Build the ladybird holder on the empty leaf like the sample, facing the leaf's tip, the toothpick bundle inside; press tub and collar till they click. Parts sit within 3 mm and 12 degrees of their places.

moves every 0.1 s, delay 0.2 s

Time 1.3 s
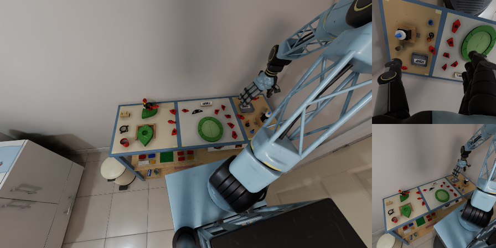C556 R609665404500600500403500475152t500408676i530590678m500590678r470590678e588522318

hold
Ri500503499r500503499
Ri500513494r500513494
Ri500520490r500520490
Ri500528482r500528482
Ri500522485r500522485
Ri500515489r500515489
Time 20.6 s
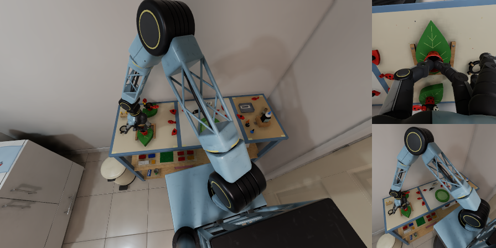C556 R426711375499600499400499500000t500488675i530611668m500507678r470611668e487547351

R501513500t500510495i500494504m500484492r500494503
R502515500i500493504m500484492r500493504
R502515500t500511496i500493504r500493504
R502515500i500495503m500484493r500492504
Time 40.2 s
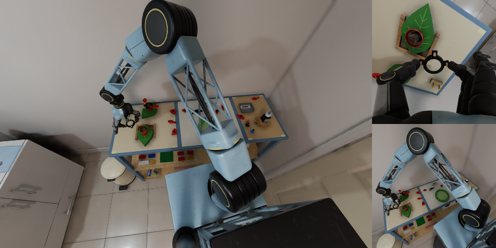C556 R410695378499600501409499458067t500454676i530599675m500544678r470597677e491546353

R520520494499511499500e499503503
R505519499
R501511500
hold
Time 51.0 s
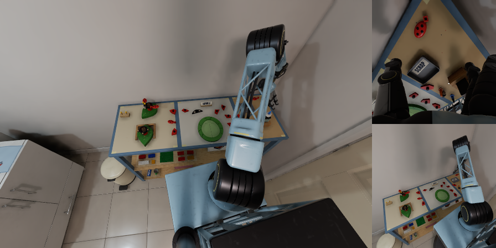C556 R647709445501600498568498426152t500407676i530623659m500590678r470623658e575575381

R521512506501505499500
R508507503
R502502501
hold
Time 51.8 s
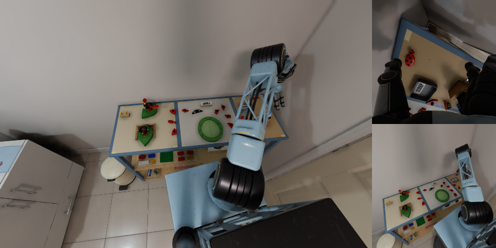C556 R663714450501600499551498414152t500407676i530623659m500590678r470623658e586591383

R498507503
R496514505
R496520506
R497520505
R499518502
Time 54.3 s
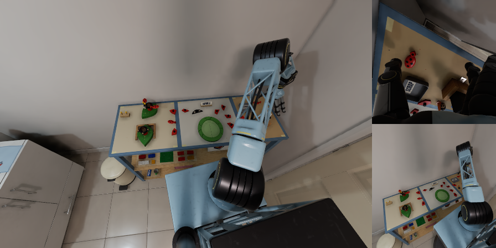C556 R663718439502600499551498414152t500407676i530623658m500590678r470623658e585585382

hold
hold
R500499501t500504500i500502498m500496500r500501499
R499498502t500507500m500493500
R497498503t500510500m500490500
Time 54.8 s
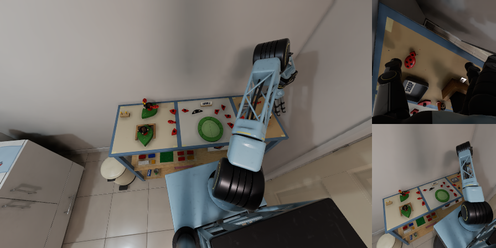C556 R663718439502600499551498414152t500407676i530623658m500590678r470623658e585585382

R496498505t500510500i500502498m500490500r500502498
R496499506t500510500m500490500
R496500506t500508500m500489500
R496500506500499501500t500507499m500489499
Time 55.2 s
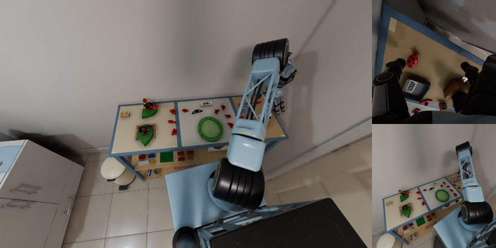C556 R662717441502600499551498414136t500419677i530622659m500578678r470622659e585585382

R496500506500498501500t500506499m500489500
R497500505500496500500t500506499m500489500
R497500504500494500500t500507499m500489500
R498499504500492500500t500508500m500488500
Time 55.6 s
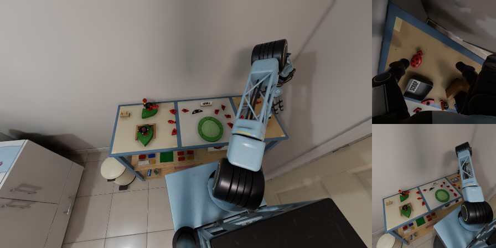C556 R660717443501600499553498415114t500427676i530622660m500565678r470622659e584586382

R499499503500492500500t500509500m500488500
R498500502500493501500t500509500m500488497
R498500502501493501500t500509500m500488492
R499500502501493500500t500509500m500489487
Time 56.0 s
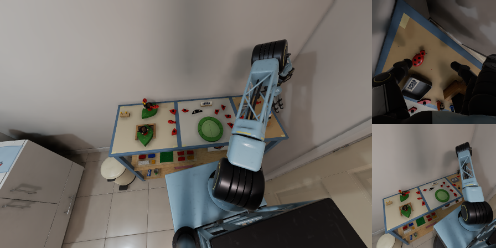C556 R660717445501600499562498422092t500435676i530622660m500551678r470622659e584586382

R498500502500493500500t500510500m500490485
R497500503500493501500t500510500m500490490
R498500503500493501500t500510497m500490495
R499500502500493500500t500510491m500490498
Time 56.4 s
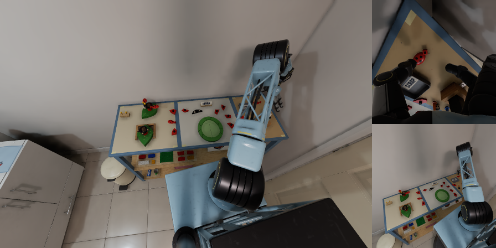C556 R659717446500600499570499429067t500445676i530622660m500535663r470622659e585586382

R497500503500493500500t500511486m500490499
R496499505t500511485m500494500
R496500506t500510489m500495500
R496500506t500509494m500496500
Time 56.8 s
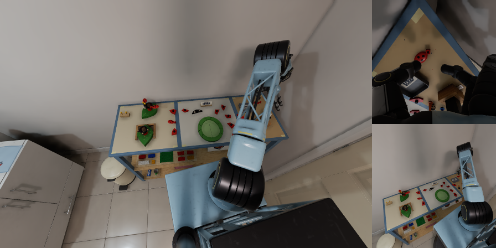C556 R658717447500600499577500436041t500459666i530622660m500524660r470622659e586586382

R496501505t500507499
R497500504t500506500
R498501503t500505501
R499501502t500506500
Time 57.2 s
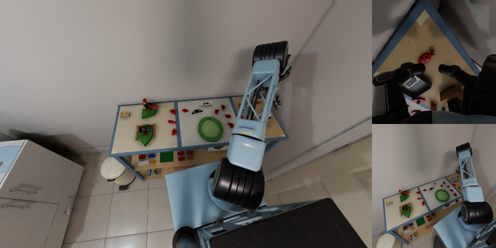C556 R656718450500600499577500436027t500470657i530622660m500520660r470622659e585587382

R499502501t500505500
Rt500505500
Rt500501499m500497499r500502498
Rt500505497i500500499m500489495r500499500
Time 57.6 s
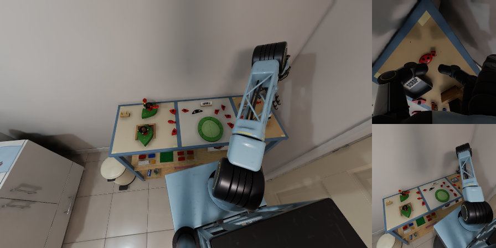C556 R656718450500600499577500436021t500475658i530622660m500519660r470622659e585588383

Rt500502500i500503497m500500501r500503498
Rt500504499i500502498m500496498r500502498
Rt500500501i500505496m500506502r500505496
Rt500500501i500505496m500504501r500505496
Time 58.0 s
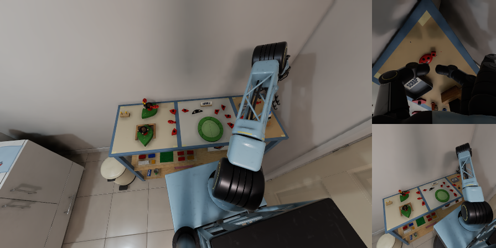C556 R656718450500600499577500436012t500479657i530620662m500514658r470620661e585588383

hold
Rr500502498
hold
hold
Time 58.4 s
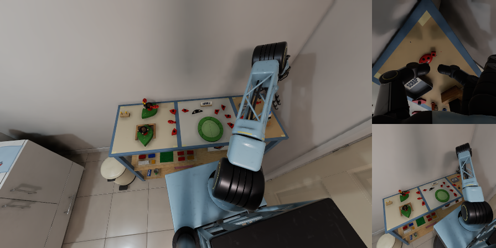C556 R656718450500600499577500436016t500479658i530624658m500519660r470624658e585588383

R503505504501499500500
R506511507r500503497
R506518507
R503521505
R501517502
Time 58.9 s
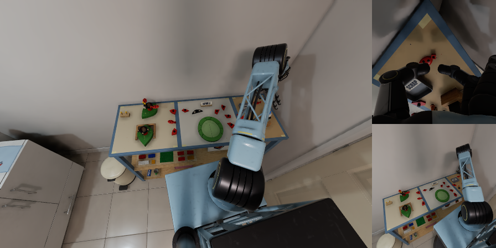C556 R657720452500600500577500437017t500479658i530624657m500519660r470623659e587591383

R501512500
R500506500
R500503500
R500500500
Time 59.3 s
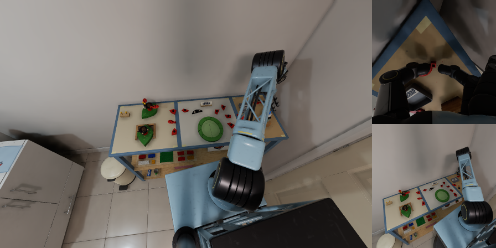C556 R658728453500600500577500437017t500479658i530624657m500519660r470622659e589597384

hold
hold
hold
Rt500504500m500497501r500502498
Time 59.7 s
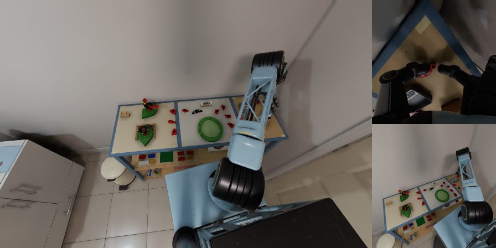C556 R658728453500600500577500437017t500479658i530624657m500519660r470622659e589597384

Rt500505500m500496501
Rt500505500m500495500
Rt500504500m500495500
Rt500504500m500495500
Rm500495500
Rt500500499m500498499
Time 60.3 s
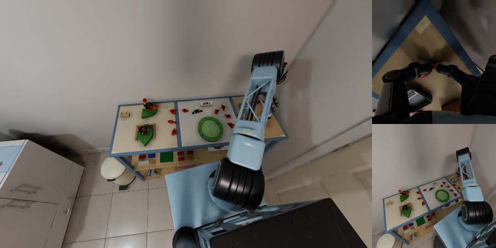C556 R658728453500600500577500437007t500484658i530624657m500514660r470621660e589597384

Rt500501498i500498502m500495497r500501499
Rt500503497i500493506m500493495r500497503
Rt500504497i500492506r500493506
Rt500506497i500492507m500492496r500492506
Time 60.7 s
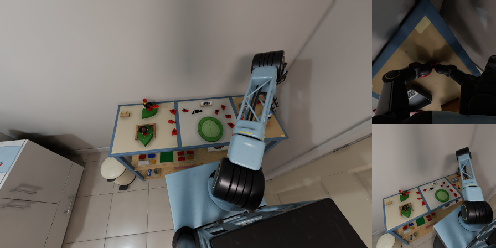C556 R658728453500600500577500437006t500483658i530624658m500512660r470621661e589597384

Ri500492506r500492506
Ri500492506r500493505
Ri500492505r500493504
Ri500492505r500495503
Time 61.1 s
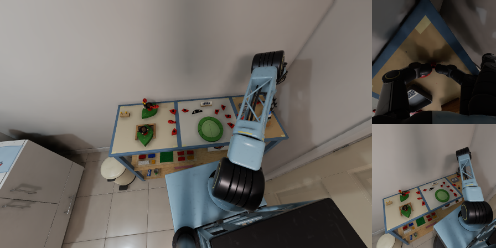C556 R658728453500600500577500437005t500484658i530614666m500512660r470612667e589597384

R497494499500499500500i500493504r500496503
R493483498500497500500i500493504r500494504
R481474494500491500500i500494503r500496502
R464472487500481500500i500495502r500501499
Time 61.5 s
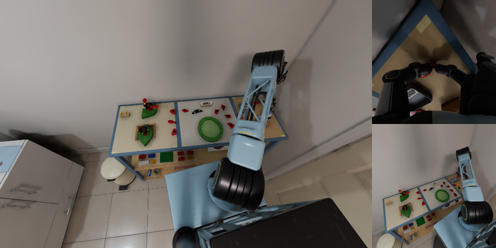C556 R657727453500600500578500438005t500484658i530604672m500512660r470607671e588597384

R449476483500472500500i500496502r500501499
R444479481499469500500i500496502r500498501
R444482481499468500500
R446485482499467500500
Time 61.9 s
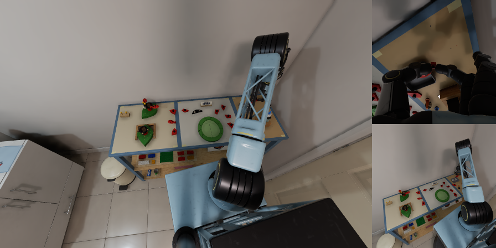C556 R641716448500600501593500464005t500484658i530598675m500512660r470604672e580579381

R447485482499467500500i500498501r500497501
R448486482499468500500
R449486483499468501500r500497501
R451487483498468501500r500496502
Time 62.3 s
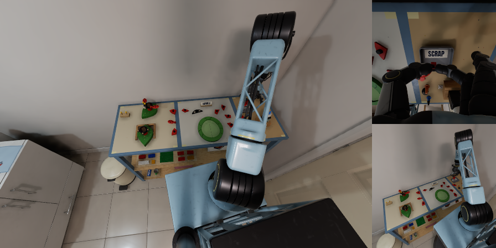C556 R618709440501600501599499512005t500484658i530596676m500512660r470600674e570561374

R453487484498468500500
R453487484499468500500
R453487484499468501500
R454487484499468501500
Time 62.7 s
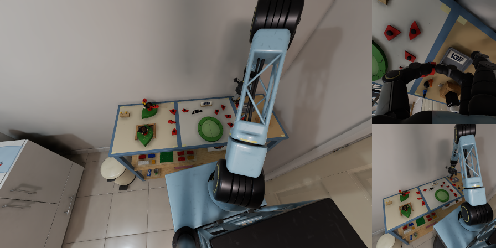C556 R597704433501600500583499556005t500484658i530595676m500512660r470596676e563548366

R454488485499468500500
R454488486499468500500
R455488485499468500500
R457488485499468501500
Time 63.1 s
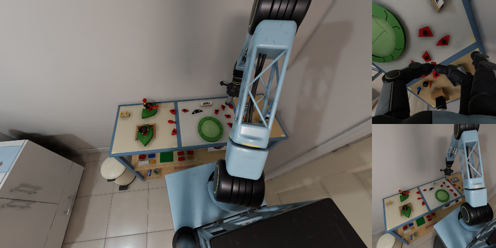C556 R578699426501600500547499588005t500484658i530595676m500512660r470596676e558539359

R456489485499468501500
R456490485499468500500
R455492485499468500500
R455492485499468500500
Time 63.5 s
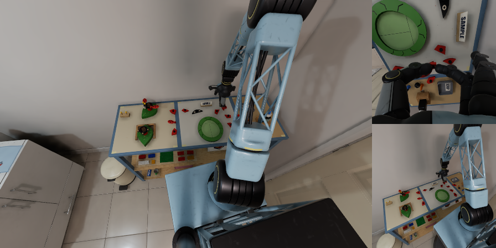C556 R559694419501600500501500600005t500484658i530595676m500512660r470596676e553532352

R456493485499468501500
R456494485499468501500
R456496485499468500500
R455497485499468500500
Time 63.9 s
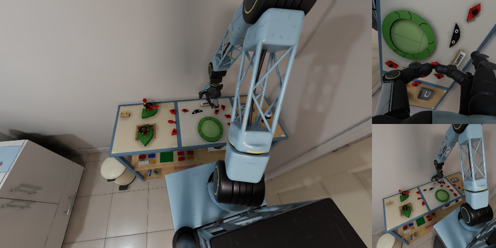C556 R540690413501600500455500589005t500484658i530595676m500512660r470596676e549528347

R455498485499468500500
R455499485499468500500
R455501485499468501500
R454502485499468501500
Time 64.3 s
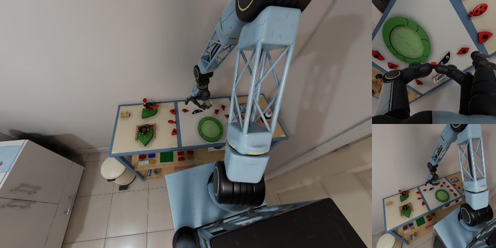C556 R521689407502600500418502558005t500484658i530595676m500512660r470596676e544526344

R455502484499468500500
R454502484500468500500
R453503484500468501500
R453503484499468501500
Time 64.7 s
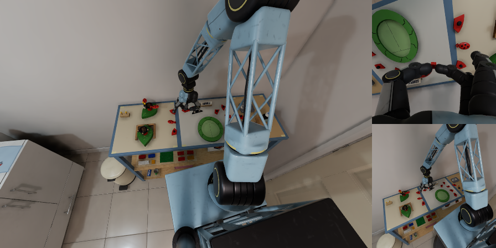C556 R502690400502600500401502513005t500484658i530595676m500512660r470596676e539526345

R453503484499468500500
R452503484499468500500
R452503483499468501500
R451504483499468501500e486512513
